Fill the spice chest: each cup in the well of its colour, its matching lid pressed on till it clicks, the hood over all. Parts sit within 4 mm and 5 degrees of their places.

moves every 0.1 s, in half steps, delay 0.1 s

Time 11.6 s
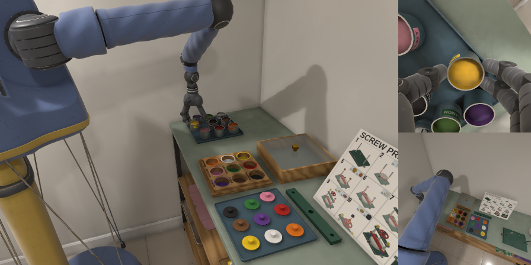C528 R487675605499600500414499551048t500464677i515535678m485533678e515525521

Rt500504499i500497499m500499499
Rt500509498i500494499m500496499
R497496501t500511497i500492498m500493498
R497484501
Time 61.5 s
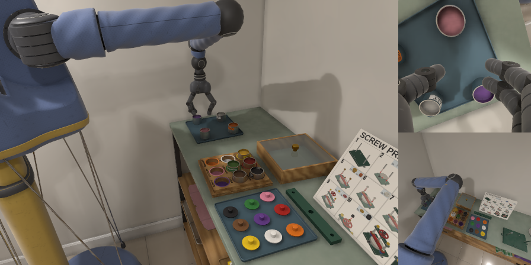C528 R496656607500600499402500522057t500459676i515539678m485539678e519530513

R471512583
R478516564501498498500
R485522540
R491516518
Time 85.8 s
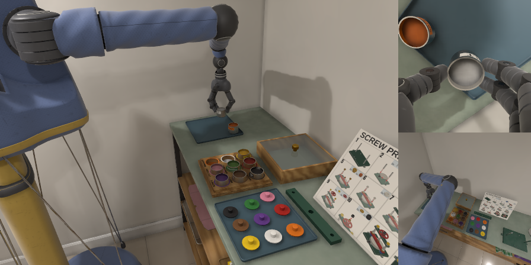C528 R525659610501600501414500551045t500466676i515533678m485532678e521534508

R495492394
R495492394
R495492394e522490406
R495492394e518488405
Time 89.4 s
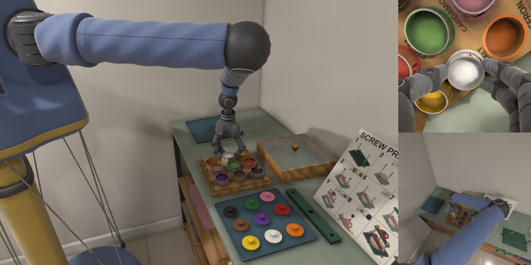C528 R526674519500600502414499551045t500466677i515533678m485532678e526537422

Rt500499500i500501500m500501500
Rt500498500i500502500m500503500
Rt500497500i500503500m500504500
Rt500496500i500504500m500504500
Rt500496500i500504500m500504500
Rm500503500
hold
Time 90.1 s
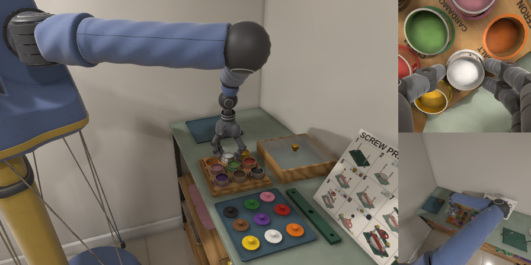C528 R526674519500600502414499551057t500459677i515539678m485539678e526537422

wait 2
R497496501
R497492501
R497482501
R496468502
R500448516
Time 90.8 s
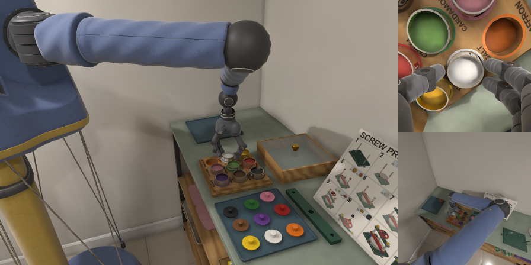C528 R526671519500600502414499552057t500459677i515539678m485539678e525535421

R502436534
R512448566e515476556
R516468592e520484587
R518482605497500501500e522494602
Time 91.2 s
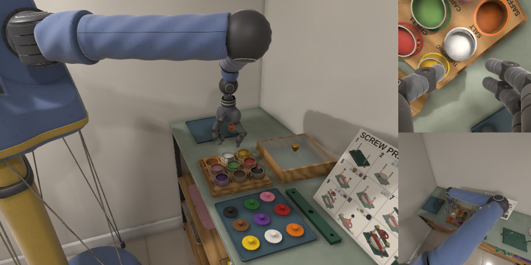C528 R528660532500600502414499551057t500459677i515539678m485539678e528530433

R518488605e517500602
R519486603e512498599
R519486603
R518488605
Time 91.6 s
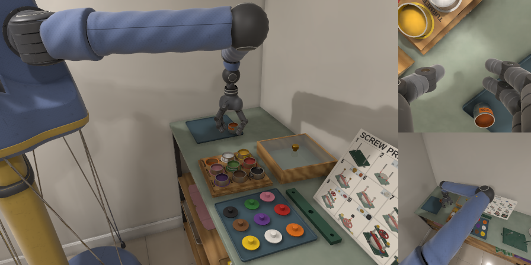C528 R533658556499600501414499552057t500459677i515539678m485539678e530529456

R516490604
R518490605499500497500
R518494605e493504608
R516504597e488508600
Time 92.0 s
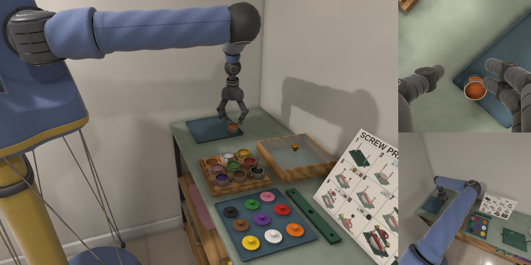C528 R537657579500600500414500552057t500459677i515539678m485539678e529530479

R514512581
R509518555
R503518530
R500510512
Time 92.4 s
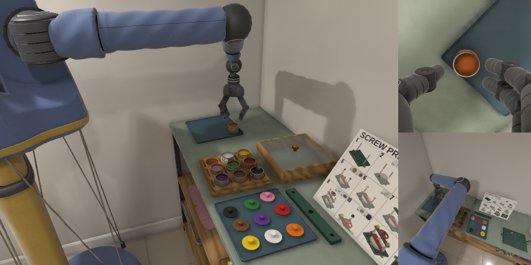C528 R540661592500600500414500552058t500459677i515539678m485539678e526533492

hold
hold
hold
R497512501
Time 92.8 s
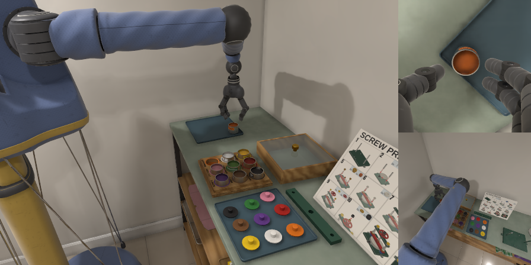C528 R540661593500600500414500552058t500459677i515539678m485539678e526534493

R497528501
R497544501
R497548501
R496542500
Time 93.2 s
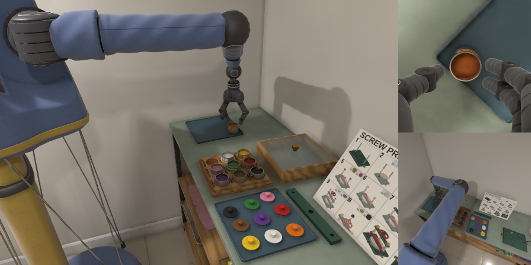C528 R540671593500600500414500552058t500459677i515539678m485539678e525539495

R497526501
R497508501
R496500500
hold
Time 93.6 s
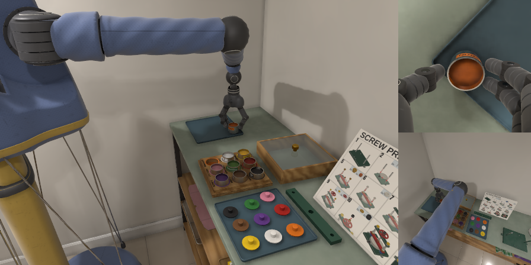C528 R539675593500600500414500552058t500459677i515539678m485539678e525542495

hold
Rt500505500i500495500m500496500
Ri500494500m500495500
Rt500505500m500495500
Rt500505500i500494500m500495500
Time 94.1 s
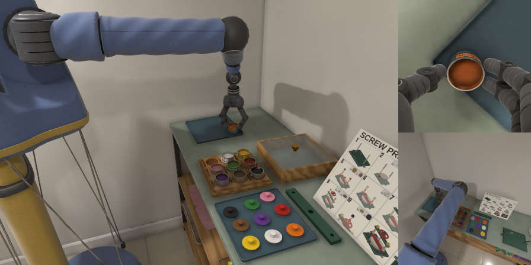C528 R539675593500600501414500552050t500463677i515535678m485535678e525542495

Rt500501500i500499500m500495500
Rt500503499i500498499m500498499
Rt500507498i500495498m500496499
Rt500511497i500492498m500494498
R497494501t500511497i500492498m500493498
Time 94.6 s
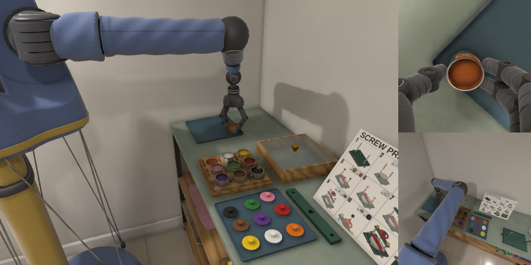C528 R539675593500600501414500552047t500464677i515534678m485533678e525542495

R497482501m500492498e500490512
R497466498i500492498
R492446486
R484432469
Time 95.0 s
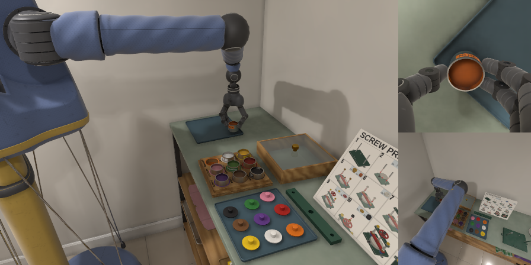C528 R539670592500600500414500552046t500465676i515533678m485533678e526537493

R473440441
R463458419
R458476407e514484415
R457484406
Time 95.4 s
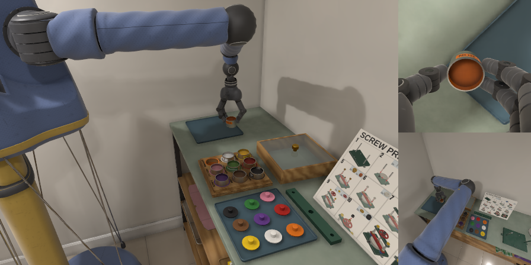C528 R534659578501600501414500552046t500465676i515533678m485533678e529531475

R455488405
R455490405
R457490406
R456490403
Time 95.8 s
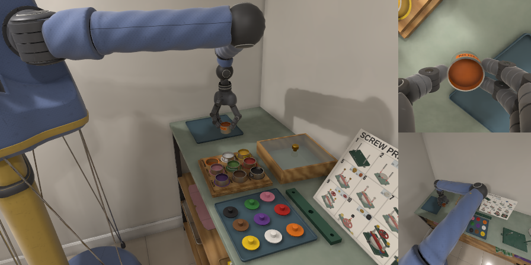C528 R525657557501600501414500551046t500465676i515533678m485533678e530530454

R456490403
R455490405
R455492405
R457496406
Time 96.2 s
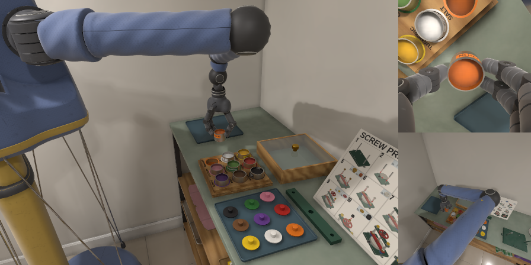C528 R516656535501600501414500551046t500465676i515533678m485533678e528531433

R462506413e483492429
R466514425
R475518452
R484518472
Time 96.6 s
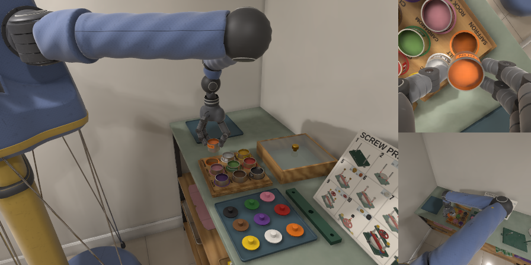C528 R509658517501600501414500552046t500465676i515533678m485533678e525531419

R493510489497500501500
R497502498
hold
hold
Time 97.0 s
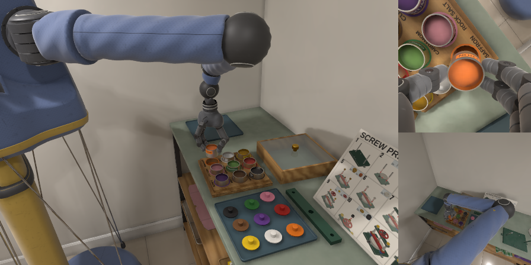C528 R508661515500600500414500552046t500465676i515533678m485533678e525531418

R497510498499500502500
R497526498501500503500
R496532500
R497532501
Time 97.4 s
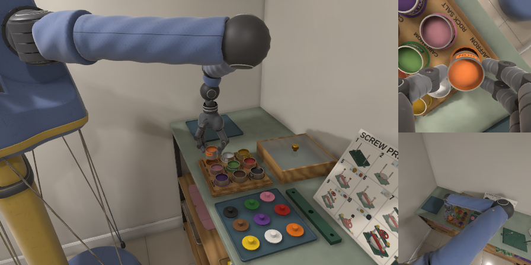C528 R508665515499600500414499551046t500465676i515533678m485533678e525534419

R497526501
R497518501
R496516500e500508500
R496516500e501504498
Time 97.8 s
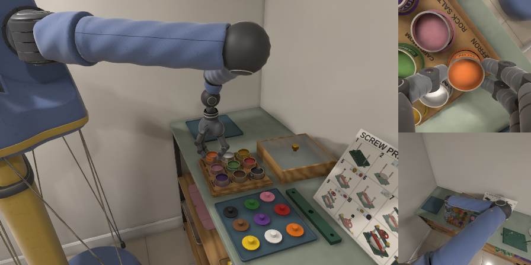C528 R508671515499600500414499552046t500465676i515533678m485533678e525537420

R497512501
R497510501
R497506501
hold
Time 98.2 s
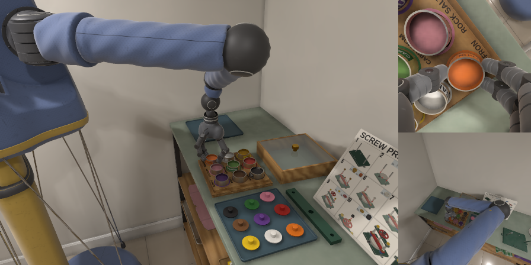C528 R508674515499600500414499551046t500465676i515533678m485533678e525538421

hold
Rt500507499i500494499m500494499
Rt500503500i500498500m500498500
Rt500499500i500501500m500501500
Rt500498500i500502500m500502500
Rt500497500i500503500m500503500
Rt500496500i500504500m500504500
Rt500497500
hold
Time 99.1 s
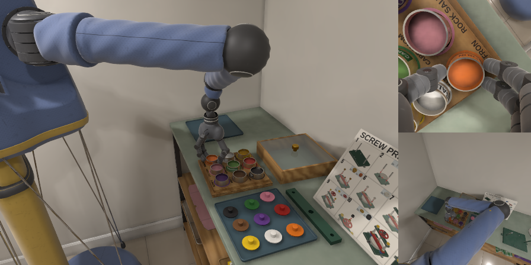C528 R508674515499600500414499551056t500460677i515538678m485538678e525538421

hold
Ri500501500m500501500
R497494501
R497484501
R497474501
R497458501
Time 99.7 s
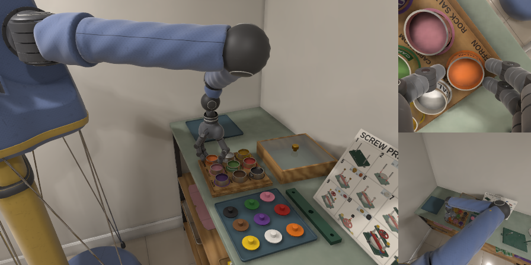C528 R508672515499600500414499552057t500460677i515539678m485539678e525537420

R496448500
R496452500
R497466501499500497500
R497482501
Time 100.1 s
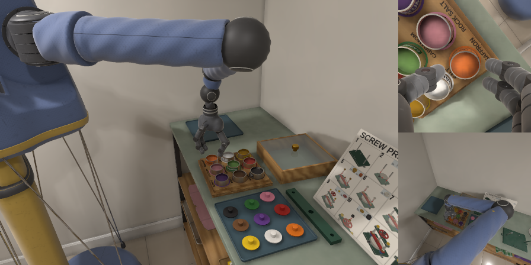C528 R508663514500600500414499552057t500460677i515539678m485539678e524533417

hold
hold
hold
R499484497t500504500i500496500m500496500e498490492
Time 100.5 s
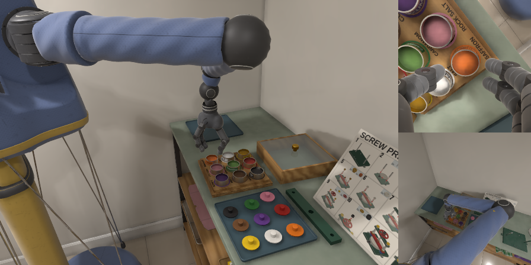C528 R508662515500600500414500551057t500460677i515539678m485539678e524533418

R505472491500496500500t500512500i500488500m500488500e497482482
R521464473500490500500t500512500i500488500m500488500
R537464455500484500500t500512500i500488500m500488500
R551474435500476500500t500502500i500499500m500498500
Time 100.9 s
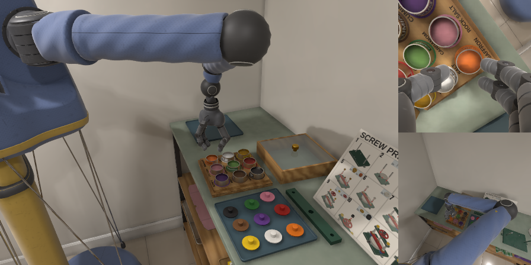C528 R511656510500600500412500547035t500471677i515528678m485528678e522529409

R559482426500470500500t500505499i500496499m500496499
R561486423498468499500t500502500i500498500m500498500e466492425
R563488424498468499500t500504499i500496499m500496499e466492433
R562490425498470499500t500502500i500498500m500498500e466500440
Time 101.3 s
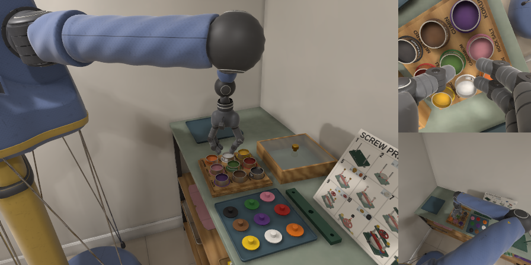C528 R525653494500600501403500526026t500476676i515524678m485524678e514527393

R562490425498470499500e466502440
R563486424498468499500t500505499i500497499m500497499
R563488424498468499500t500500501i500500501m500500501
R563492424499468497500t500503499i500498499m500497499
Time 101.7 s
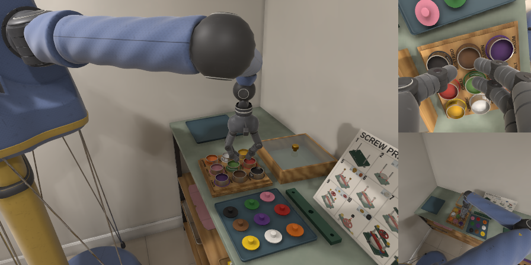C528 R540651478499600500400499502020t500479676i515522677m485521677e507528381

R562494425501470498500t500499501i500498501m500499501
R555504433500474500500t500502500i500498500m500498500
R546514444498480499500t500499501m500500501
R531518460498488496500
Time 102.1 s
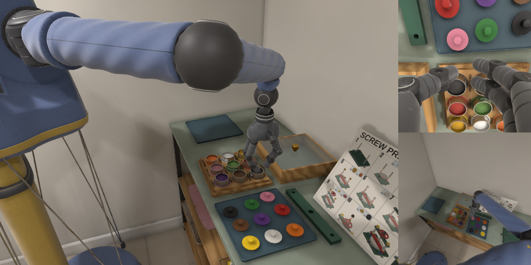C528 R554652462499600501402499481018t500480676i515520678m485520678e503529374

R515516479
R505508491t500499500
R498500499500500500500
hold
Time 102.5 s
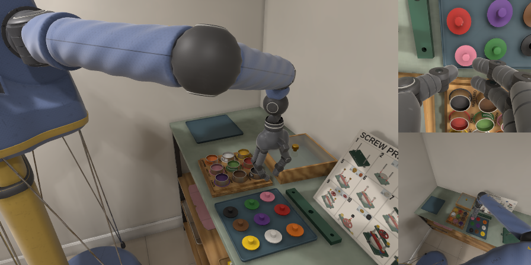C528 R558655458500600500403500477019t500479677i515520678m485520678e502530373

Re503496502
hold
hold
R496512502
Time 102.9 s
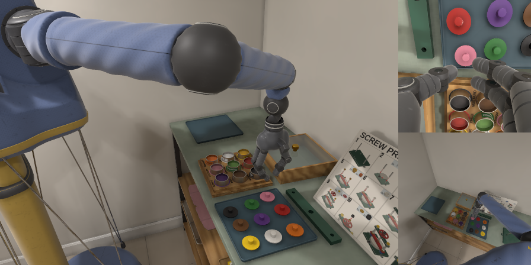C528 R558655458500600500403500477020t500478677i515520678m485520678e502529374

R496530502
R495554504
R495572504
R496572502e519514526
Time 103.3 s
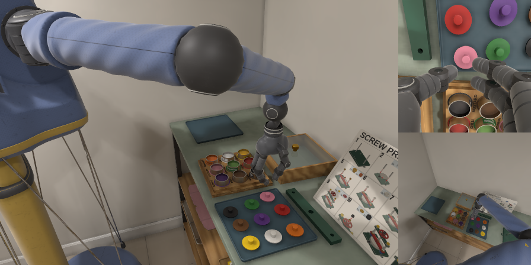C528 R557665459499600500403499477020t500478677i515520678m485520678e505532378

R496562502e518510525
R497540501
R496524500
R496510500
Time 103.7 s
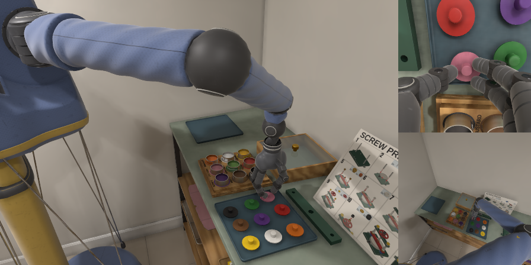C528 R557677459499600500403499477020t500478677i515520678m485520678e508534381

hold
hold
hold
Ri500496500m500494500
hold
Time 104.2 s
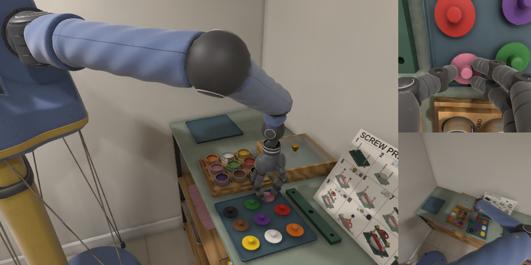C528 R557678459500600500403500477020t500478677i515520678m485520678e508534381

Ri500496501
Ri500496501m500494500
Ri500495500m500494500
Ri500494500m500494500
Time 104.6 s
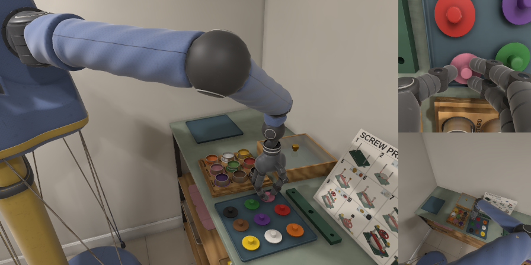C528 R557678459500600500403500477014t500478677i515515679m485514679e508534381

Ri500494500m500499500
Ri500499499m500498499
Rt500504499i500498499m500497499
Rt500507498i500497498m500495498
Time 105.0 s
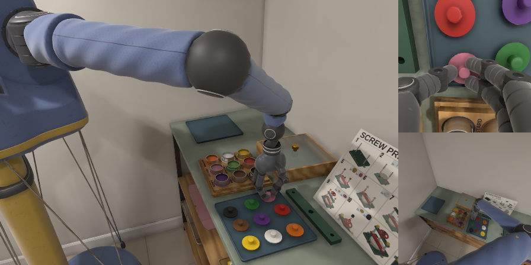C528 R557678459500600500403500477010t500478677i515511678m485510678e508534381

Rt500508497i500495497m500494497
Ri500495498
R497488501t500506498i500495498m500494498
R497474501t500503499i500496499m500497499
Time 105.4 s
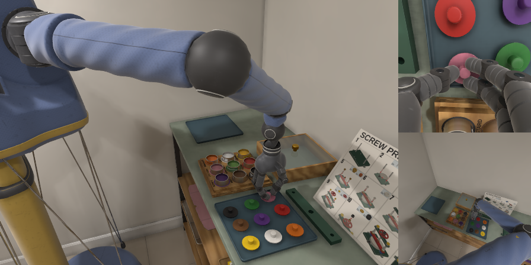C528 R557678459500600500403500477006t500481676i515510677m485508677e507534381

R496452502
R492426505t500504499
R477420519
R451434543t500505498
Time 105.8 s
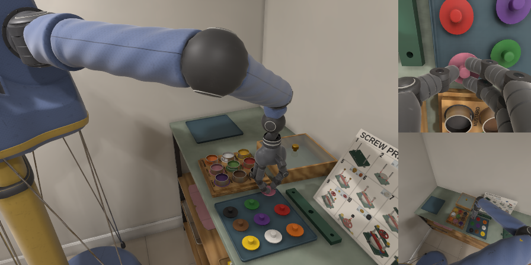C528 R556666459500600500403500477006t500481676i515510677m485508677e504531376

R429454562t500506498i500495498m500496499e509488512
R420472570e515488525
R417482574t500506498e522492530
R417486571e523498535
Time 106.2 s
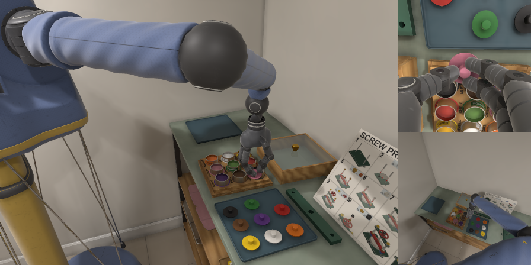C528 R541658473501600500403501477005t500481676i515510677m485508678e507529381

R417484571e525496539
R415488570m500497499e527500544
R419496568t500504499i500496499e530500551
R426506563t500505498
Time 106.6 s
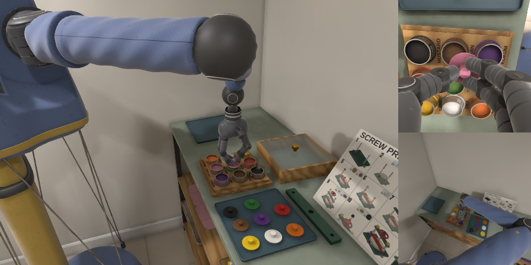C528 R523656488501600500403501477005t500481676i515510677m485508678e513528391

R441514551t500506498i500495498m500496498
R462522531m500497499
R480516514t500505498i500496498
R491506504m500498499
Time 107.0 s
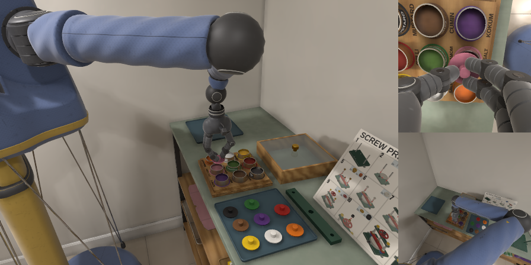C528 R512660497500600500403500477005t500481676i515509678m485508678e518530400

Rt500504499
hold
hold
hold
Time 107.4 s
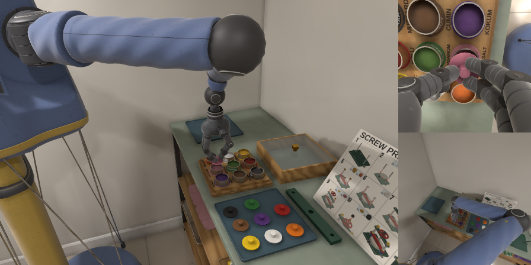C528 R512660497500600500403500477006t500481676i515510677m485508678e518530400

R497506501
R496516500
R496524500
R496526500
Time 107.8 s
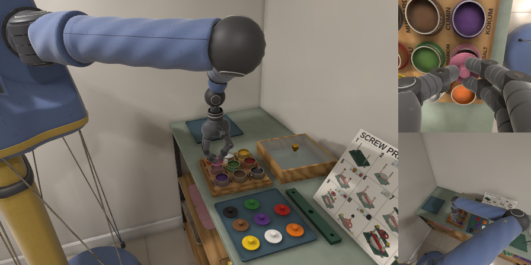C528 R512663497500600500403500477006t500481676i515510677m485508678e518532401

R496522500
R496514500e502500501
R497510501e502498501
R497508501e499506497
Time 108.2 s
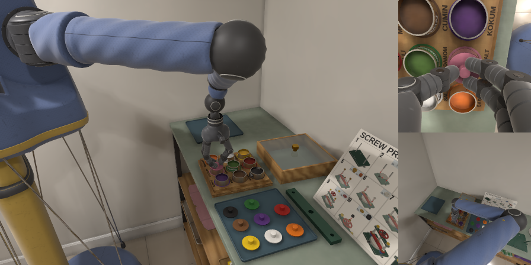C528 R512668497500600500403500477005t500481676i515510677m485508677e519532402

R497512501t500505498m500497499
R498516499t500506498i500495499m500495499
Rt500507498i500494498m500495498
hold
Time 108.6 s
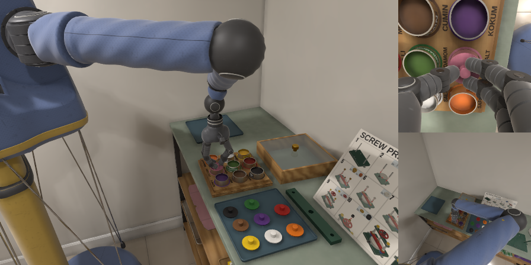C528 R512668497500600500403500477005t500481676i515510677m485508677e519533402

R497506501
R497496501
hold
R496496500t500506498
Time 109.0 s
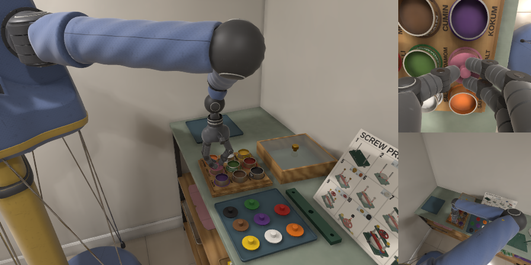C528 R512668497500600500403500477005t500482676i515510677m485508677e519533402

Rm500495498
Rt500505499i500495499m500496499
Rt500504499i500496499m500497499
hold
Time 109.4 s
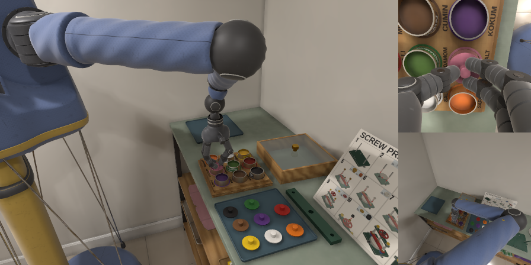C528 R512668497500600500403500477006t500481676i515511678m485508678e519533402

Rt500502499i500498499m500498499
Rt500500499i500500499m500500499
Rt500498500i500501500m500501500
Rt500497500i500503500m500503500
Rt500496500i500504500m500504500
Rt500495500i500509500m500510500
Rt500498500i500509500m500512500
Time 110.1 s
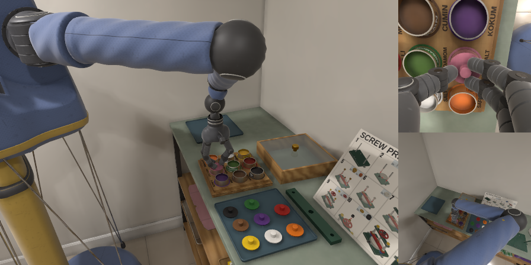C528 R512668497500600500403500477015t500477676i515515678m485513677e518533402

Rt500501500i500505500m500508500
hold
R497496501m500500501
R497488501
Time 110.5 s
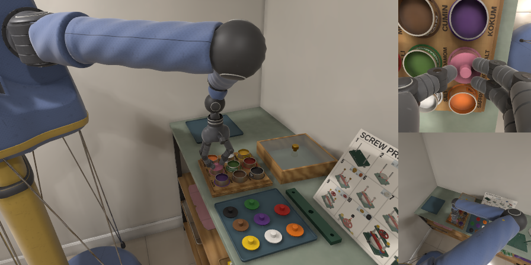C528 R512668497500600500403500477021t500478676i515520678m485521678e518533401

R497474501
R505460489
R518450467
R532460440
